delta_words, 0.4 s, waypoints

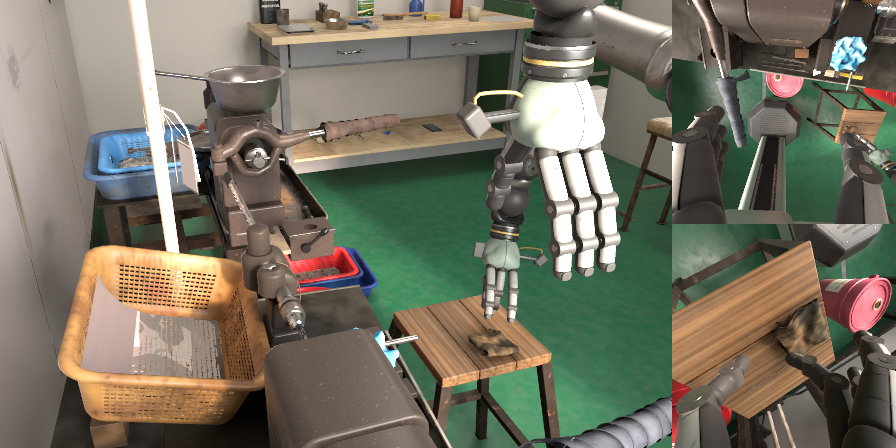R 318 720 1098, -17 92 -35, -3 -36 -93, 41, tips 0 -49 145, 23 83 142, 0 10 147, -23 82 143. L 193 261 544, 0 100 0, -31 0 95, 126, tips 0 76 145, 23 -74 147, 0 -74 147, -23 -74 147. Camera 1342, -1 43 90, 100 2 0

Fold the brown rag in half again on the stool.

R right 1 down 3 away 7 tipnear 2 ccw 16 tipleft 5 open 1t500500500i500499500m500499500r500499500 L right 0
